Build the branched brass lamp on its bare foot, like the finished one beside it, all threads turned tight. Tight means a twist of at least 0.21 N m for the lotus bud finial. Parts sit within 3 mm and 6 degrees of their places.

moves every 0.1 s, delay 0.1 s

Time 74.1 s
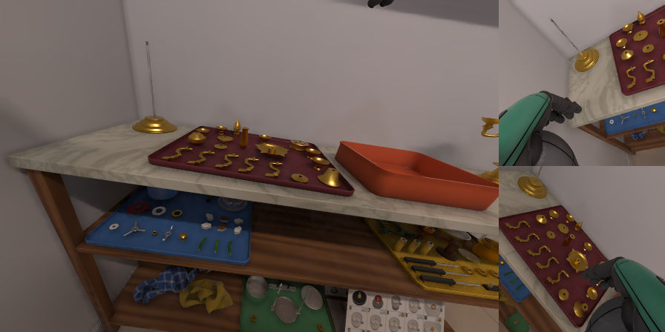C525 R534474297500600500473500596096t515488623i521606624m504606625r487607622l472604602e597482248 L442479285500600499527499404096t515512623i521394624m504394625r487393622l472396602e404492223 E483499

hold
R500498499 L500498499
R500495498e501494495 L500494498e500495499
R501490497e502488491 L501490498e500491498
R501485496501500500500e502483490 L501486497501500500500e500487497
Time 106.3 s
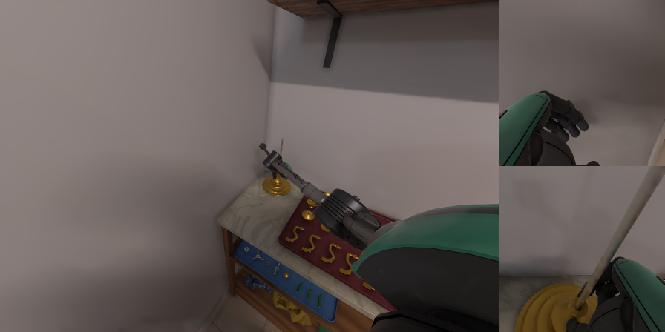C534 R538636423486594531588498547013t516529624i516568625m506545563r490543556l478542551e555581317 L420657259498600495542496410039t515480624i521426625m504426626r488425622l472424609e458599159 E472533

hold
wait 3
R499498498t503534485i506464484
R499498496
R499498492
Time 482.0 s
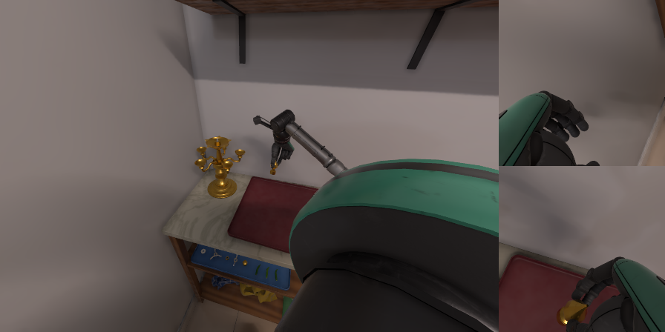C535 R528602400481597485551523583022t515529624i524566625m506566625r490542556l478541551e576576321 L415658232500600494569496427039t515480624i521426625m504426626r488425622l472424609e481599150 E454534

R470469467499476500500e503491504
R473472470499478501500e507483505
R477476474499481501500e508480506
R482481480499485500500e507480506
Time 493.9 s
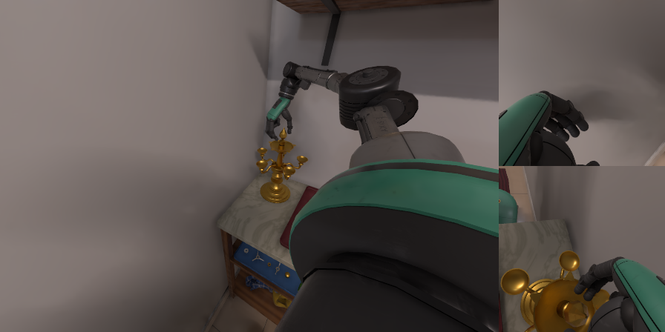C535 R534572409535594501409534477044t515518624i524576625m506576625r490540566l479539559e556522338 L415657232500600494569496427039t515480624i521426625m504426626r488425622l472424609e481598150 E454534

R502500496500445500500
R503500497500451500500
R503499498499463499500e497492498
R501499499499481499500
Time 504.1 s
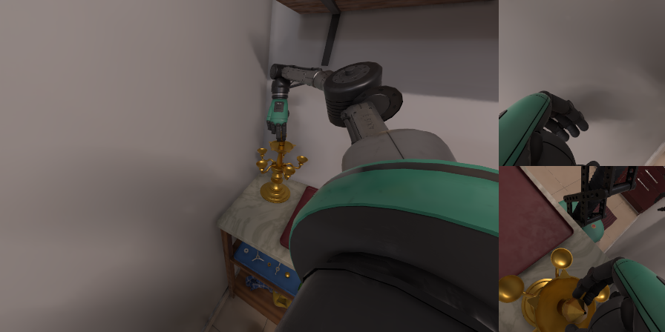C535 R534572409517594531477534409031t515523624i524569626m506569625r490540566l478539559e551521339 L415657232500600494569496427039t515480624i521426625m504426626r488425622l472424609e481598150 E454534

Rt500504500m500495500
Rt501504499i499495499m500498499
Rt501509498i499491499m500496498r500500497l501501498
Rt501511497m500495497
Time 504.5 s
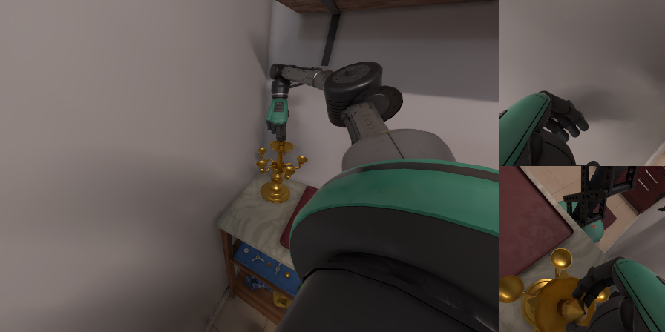C535 R534572408517594531477534409026t515526624i524568625m506566626r490540566l479539559e551521339 L415657232500600494569496427039t515480624i521426625m504426626r488425622l472424609e481598150 E454534

R500500500500502500500t501511497i499491498r500500497l501501497
R499501501500515500500m500495498r500500497
R498501502500530500500i499492498r500500497l500500498
R498501503500543500500r500500497l500500498
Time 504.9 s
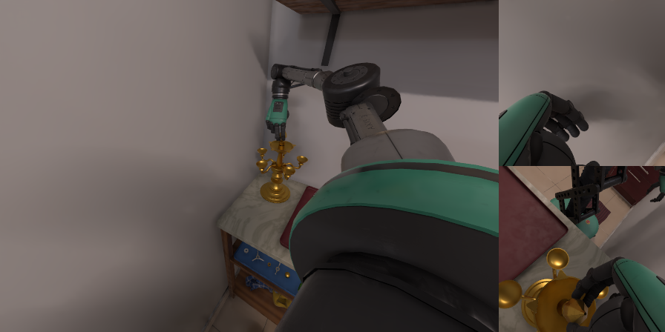C535 R534572409521594528464534413025t514526624i524566625m506565625r490540562l479540556e550521340 L415657232500600494569496427039t515480624i521426625m504426626r488425622l472424609e481598150 E454534

R498501503501550500500t503512498r500500497l500500498
R499501503501552500500t503513497r500501497l500501498
R500500503501553501500t503515496m500495498l500501498e521495494
R501500503501553501500t504518495i498492498m500494498r500501498l500501498
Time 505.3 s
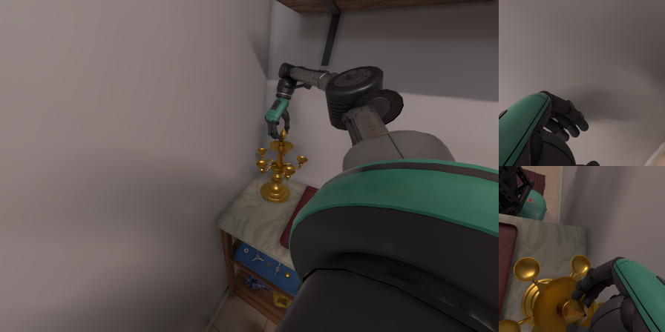C535 R534573409535593507416535459025t514525624i524565625m506564624r490540558l478540553e552522339 L415657232500600494569496427039t515480624i521426625m504426626r488425622l472424609e481598150 E454534

R501500502501553500500r500501499
R502500502501553500500r500501499l500501499
R502500501501553501500m499493498r500501499
R503499500501553501500
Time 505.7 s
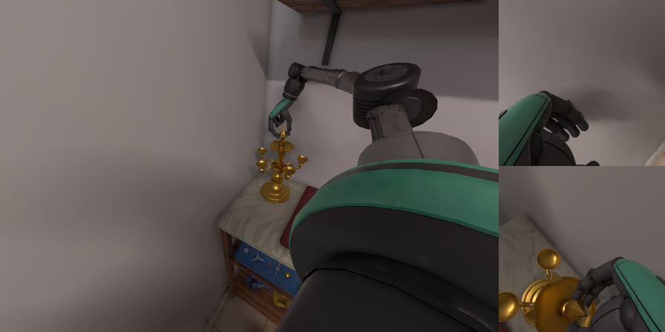C535 R534572409530593480411535530024t513526624i524566625m506564625r490542557l478542551e563520335 L415657232500600494569496427039t515480624i521426625m504426626r488425622l472424609e481598150 E454534

R503499500501553500500
R502499499500553500500t506517496i499490498r499501499
R502499498500553500500e519502489
R502499497501553500500
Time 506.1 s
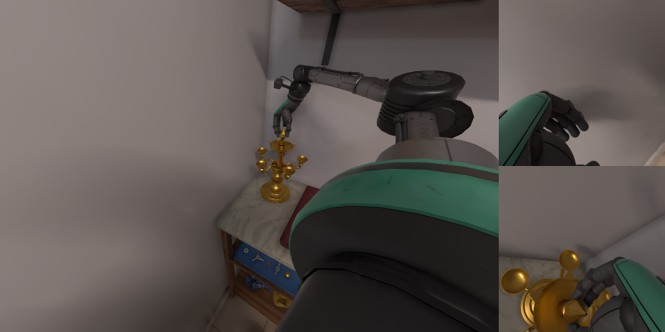C535 R535572409510594466450534580024t513527624i524566626m506565625r490542556l478542551e575522330 L415657232500600494569496427039t515480624i521426625m504426626r488425622l472424609e481598150 E454534

R502499497501553499500
R501499496500553499500e502486493
R501499496500553499500e495480496
R500499496500553500500e491479498
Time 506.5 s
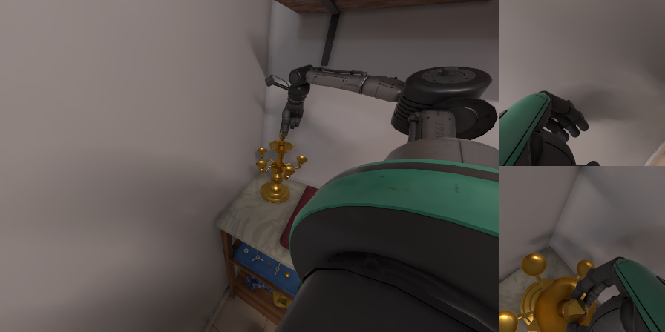C535 R535572409480594471530534589024t514527624i524567626m506565625r490543556l478542551e579520326 L415657232500600494569496427039t515480624i521426625m504426626r488425622l472424609e481598150 E454534

R500499495500553500500
R500499495499553500500
R499499496499553499500
R498499496500553499500
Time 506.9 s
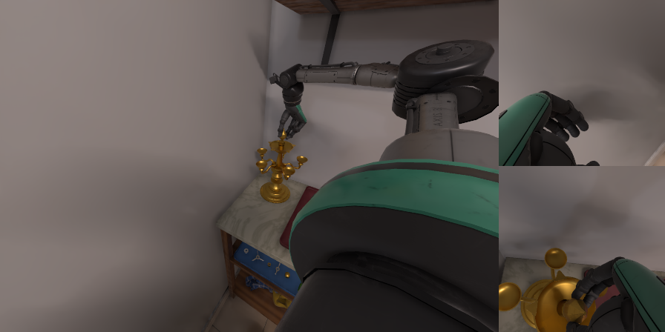C535 R535573408465593493584535542024t515527624i524567626m506565625r490543556l478542551e575513326 L415657232500600494569496427039t515480624i521426625m504426626r488425622l472424609e481598150 E454534

R498499496500552500500e473487508
R498499497500548500500
R497499498500542500500
R498499499500526500500
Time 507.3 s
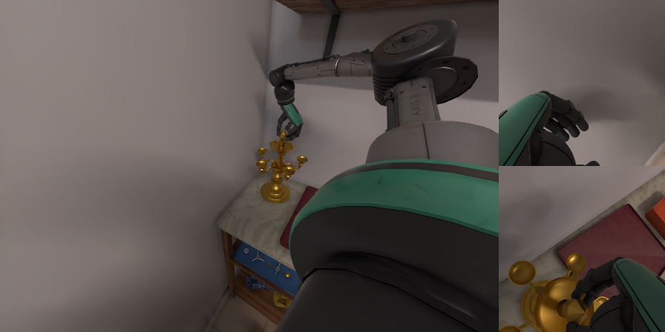C535 R535573408470594518591534475024t515527624i524567626m506565625r490543556l478542551e564508330 L415658232500600494569496427039t515480624i521426625m504426626r488425622l472424609e481598150 E454534

hold
hold
Rt504513496i498491497m500494497
Rt501505499i499497499m500498499
Rt500499500i500501500m500501500
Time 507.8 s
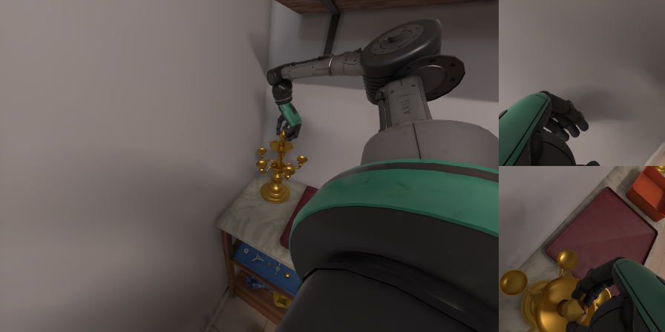C535 R535573408473594522586534462024t515527624i524567626m506565625r490543556l478542551e561507331 L415657232500600494569496427039t515480624i521426625m504426626r488425622l472424609e481598150 E454534

Rt500499500i500501500m500501500
Rt500498500i500501500m500501500
R500500500t500498500i500502500m500502500
Rt500495500i500505500m500506500r500500501l500500501
Rt501492500i500508499m500510499r500499504l501498503
Rt501494500i500506499m500507500r501497505l501497504
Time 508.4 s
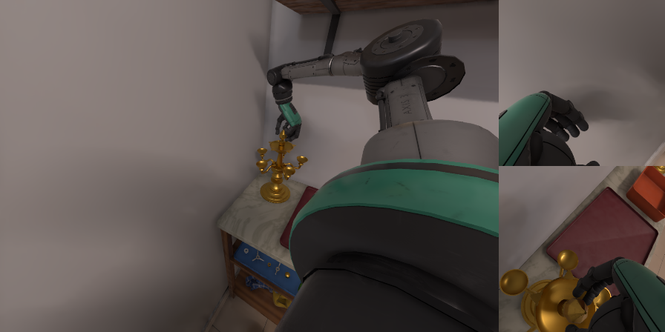C535 R535572408473594522586534462035t514522624i524573626m506571626r490542556l478542552e561508331 L415657232500600494569496427039t515480624i521426625m504426626r488425622l472424609e481598150 E454534

Rr500498506l500499504
R500500500500499500500i499500500m501501500r500500503l500500503
R501499501500485500500r500500502l500500503
R501499502499467500500i500499500r500500502
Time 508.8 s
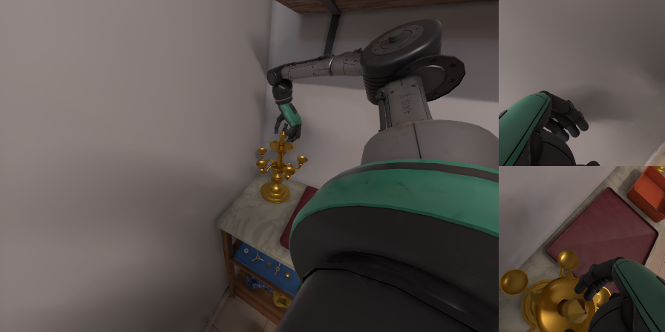C535 R535572408472594521587534465045t515517624i524577625m506577625r490540562l478540557e561508331 L415658232500600494569496427039t515480624i521426625m504426626r488425622l472424609e481598150 E454534

R501499502499453500500r500500502
R501499503500446500500r500500502l501500501
R501499503500443500500r500500502l501500501e527511490
R500500503500442500500
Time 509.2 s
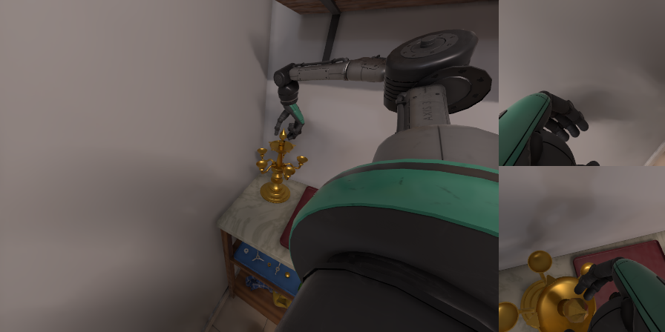C535 R535572408465594498589534529045t515517624i524576625m507577625r490540565l478539558e570510328 L415658232500600494569496427039t515480624i521426625m504426626r488425622l472424609e481598150 E454534

R498500503500442500500l500500501
R497500503500443500500
R497500503500443499500
R497500503500442499500
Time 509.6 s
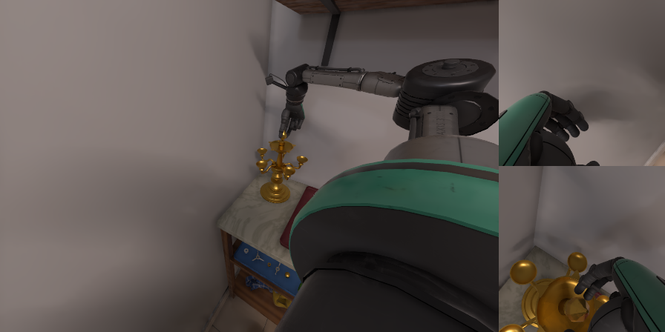C535 R535572409478593472537535586045t515517624i524576625m507577625r490540566l478539560e579518326 L415657232500600494569496427039t515480624i521426625m504426626r488425622l472424609e481598150 E454534

R497501502500442500500
R496501501500442500500
R496501500500442500500
R496500499500442500500
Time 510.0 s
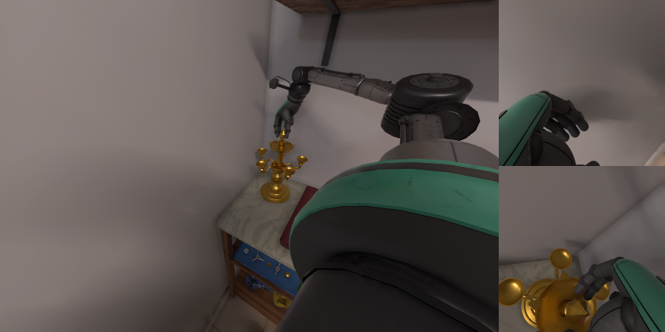C535 R534572409503593465469535589045t515517624i524576625m507577625r490540566l478539560e577523329 L415657232500600494569496427039t515480624i521426625m504426626r488425622l472424609e481598150 E454534

R497500499500442500500
R497500498500442500500
R497501498500442500500
R498501497500442500500
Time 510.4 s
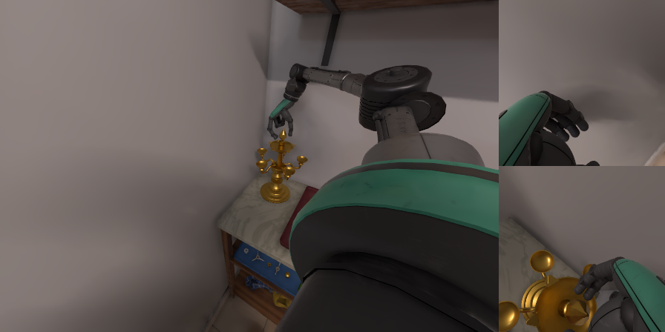C535 R534573409528593479413535535045t515517624i524576625m507577625r490540566l478539560e567521334 L415657232500600494569496427039t515480624i521426625m504426626r488425622l472424609e481598150 E454534

R499501497500442500500
R500500497499442500500
R500500496499442500500
R501500496500443500500
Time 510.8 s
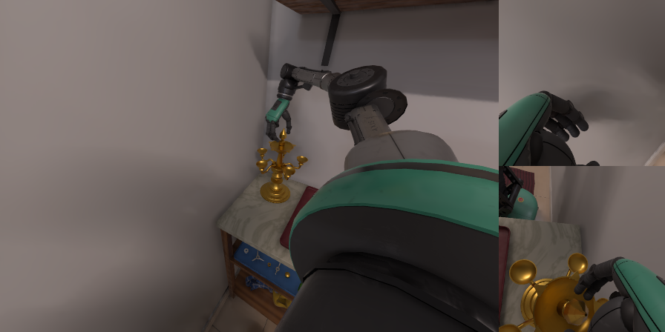C535 R534573409533594511421534449045t515517624i524576625m507577625r490540566l478539560e554522339 L415657232500600494569496427039t515480624i521426625m504426626r488425622l472424609e481598150 E454534

R502499497500448500500
R502499498499455499500
R501499499499472499500
R500500500500489500500
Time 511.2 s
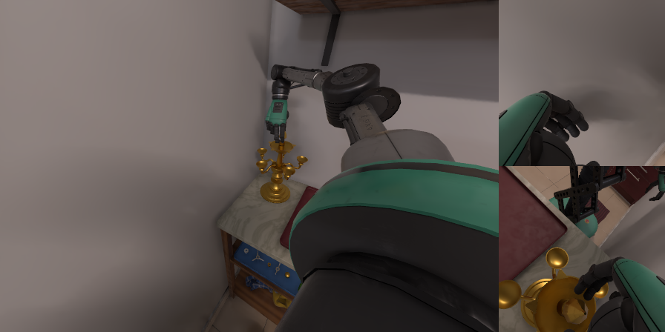C535 R534573409518594530473534410045t515517624i524576625m507577625r490540566l478539560e550521340 L415657232500600494569496427039t515480624i521426625m504426626r488425622l472424609e481598150 E454534

hold
R501500500
Rt500502500i500498500m500498500
Rt500505500i500495500m500495500
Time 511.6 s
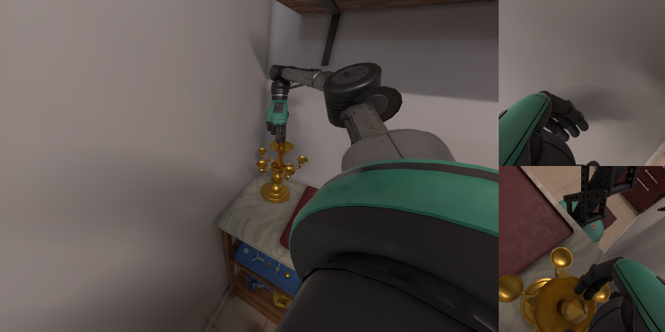C535 R534573409517594531477534409044t515517624i524576625m507577625r490540566l478539560e551521339 L415657232500600494569496427039t515480624i521426625m504426626r488425622l472424609e481598150 E454534

hold
Rt500504500i500495500m500495500
Rt500504500i500495500m500495500
Ri500495500m500495500
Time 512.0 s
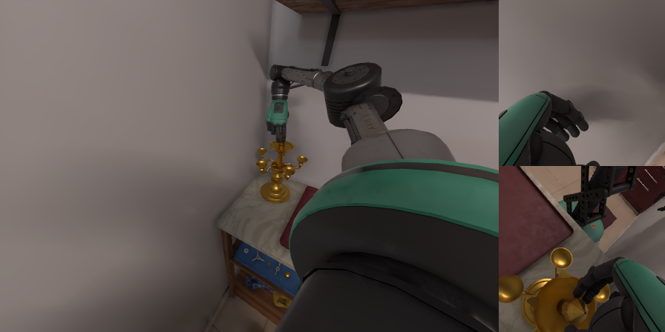C535 R534573409517594531477534409033t515522624i524570625m507571625r490540566l478539560e551521339 L415657232500600494569496427039t515480624i521426625m504426626r488425622l472424609e481598150 E454534

Rt500504500i500495500m500495500
Rt500504500i499500500m500495500
Rt500499500m500495500
Rt500502500i500497500m500499500
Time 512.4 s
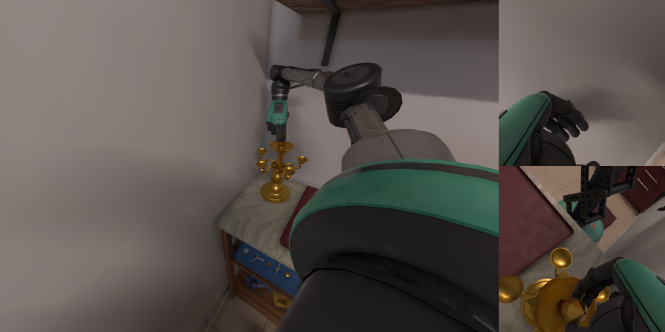C535 R534573409517594531477534409027t515525624i524568626m507565625r490540566l478539560e551521339 L415657232500600494569496427039t515480624i521426625m504426626r488425622l472424609e481598150 E454534

Rt500508498i500493498m500497498r500500499l501500499
Rt501513497i499492498m499495498r500500497l501500497
R500500500500502500500i499493498
R500499501500515500500t501512497i499492498m500495498r500500497l501500497
R499500501500530500500r500500497
R498500502500543500500t502513497m500495498r500500497l500500498
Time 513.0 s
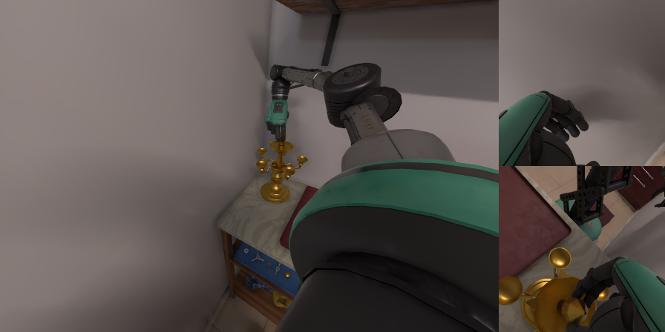C535 R534573408518594530474534410024t515526624i524567625m506564625r490540563l479539557e550521339 L415657232500600494569496427039t515480624i521426625m504426626r488425622l472424609e481598150 E454534

R499500502501550500500t503515497i499491498m500494498r500500497l500500498
R500499503501552500500t504517496m500493498l500500498
R500499502501553500500i498491498r500501497l500501498e519494495
R501499502501553500500l500501498
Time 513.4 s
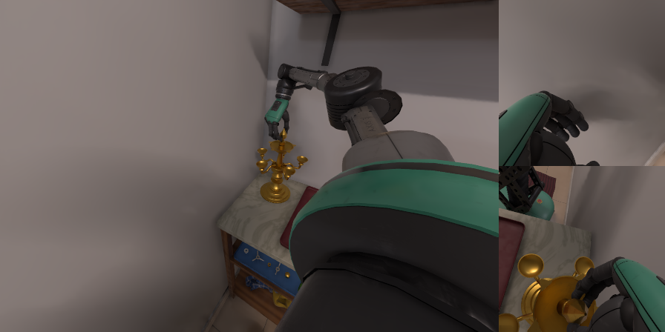C535 R534573409534593510420534451024t513526624i525566625m507564625r490540559l479540554e553523339 L415657232500600494569496427039t515480624i521426625m504426626r488425622l472424609e481598150 E454534

R501499502501553501500m499493497
R502499501501553501500t505517495r499501499l500501499
R502498501501553501500
R502498500501553500500
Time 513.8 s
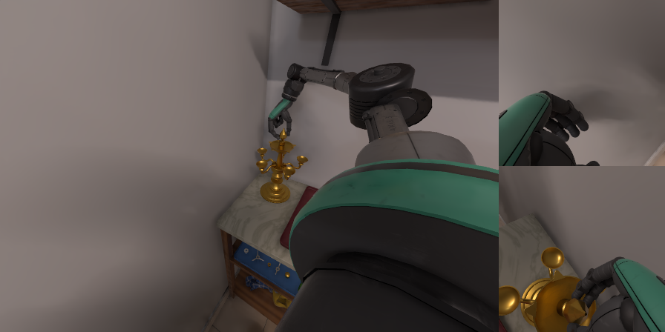C535 R534573409533593487407535512024t513526624i524566626m506564625r490541557l479541552e564521335 L415657232500600494569496427039t515480624i521426625m504426626r488425622l472424609e481598150 E454534

R502498499501553500500r500502499l500501499
R502498499501553500500
R502497498501553500500
R501497498501553500500
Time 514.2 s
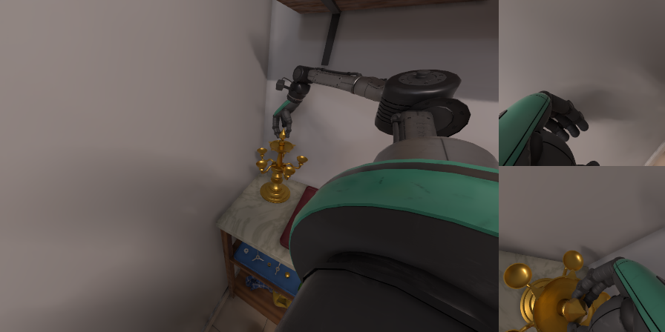C535 R535573409514594467443534574023t513527624i524566626m506564625r490542556l478542551e575522330 L415657232500600494569496427039t515480624i521426625m504426626r488425622l472424609e481598149 E454534

R501497497501553500500e508492492
R501497497500553500500t506516496i499489497
R501497497500553500500
R500497496500553499500
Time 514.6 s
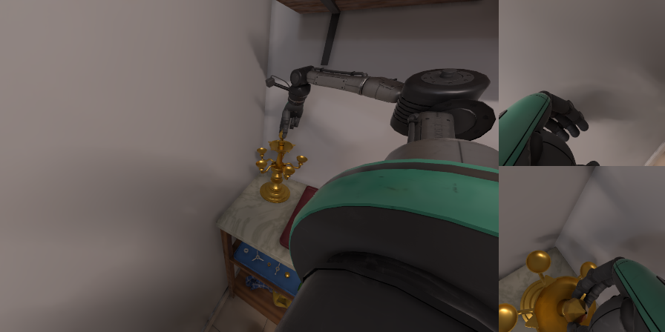C535 R535573409486594467512534593024t514527624i524567626m506564625r490543556l478542551e579520326 L415657232500600494569496427039t515480624i521426625m504426626r488425622l472424609e481598150 E454534

R499497496500553499500
R499497497500553499500
R499497497501553500500e477480506
R498497497501553500500
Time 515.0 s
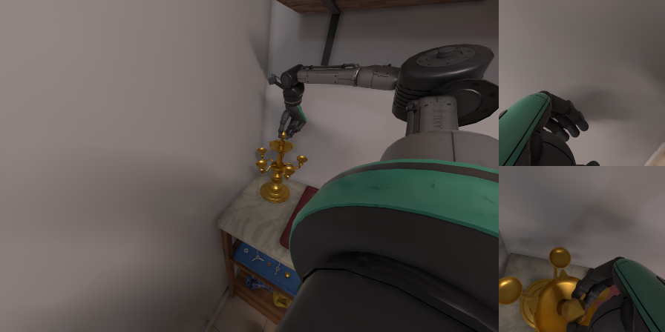C535 R535573408467593486574535558023t514527624i525566626m506564625r490543556l478542551e574513327 L415657232500600494569496427039t515480624i521426625m504426626r488425622l472424609e481598150 E454534

R498497497500553500500
R498497498500548500500
R498497499500541499500
R499497500500526500500
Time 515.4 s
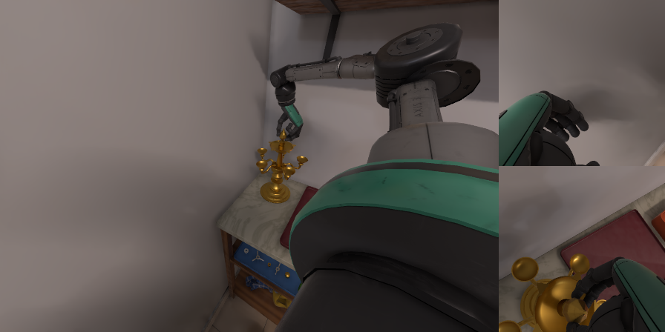C535 R535573408468593515592535482023t514527624i525567626m506564625r490543556l478542551e565508330 L415658232500600494569496427039t515480624i521426625m504426626r488425622l472424609e481598150 E454534

R499497501500510500500
R500497501
hold
Rt505513497i498491498m500494498
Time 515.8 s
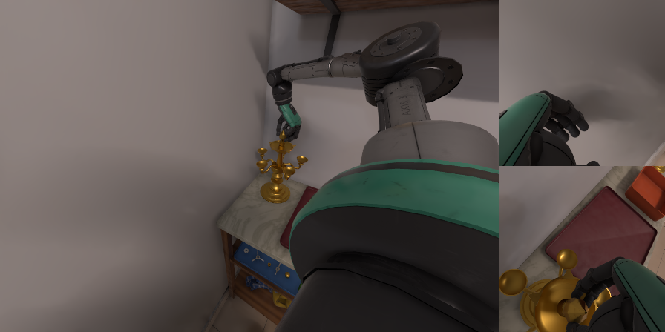C535 R535573408473594522586534461023t514527624i525567626m506564625r490543556l478542551e561508331 L415658232500600494569496427039t515480624i521426625m504426626r488425622l472424609e481598150 E454534

Rt502505499i499497499m500498499
Rt500499500i500501500m500501500
Rt500499500m500501500
Rt500498500i500501500m500501500
Rt500498500i500502500m500502500
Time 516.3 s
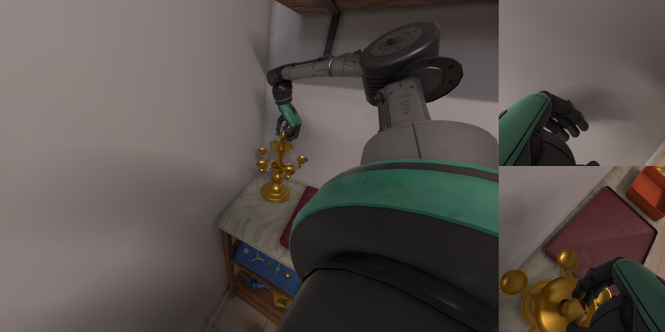C535 R535573408473594522586534461028t514525624i524569626m506566626r490543556l478542551e561508331 L415658232500600494569496427039t515480624i521426625m504426626r488425622l472424609e481598150 E454534

Rt501495500i500505500m500505500r500499501l500499501
Rt501492500i500508499m500510499r500497503l500498503
Rt501494500r500498506l501497504
Ri499503500m501504500r500499506l501499505
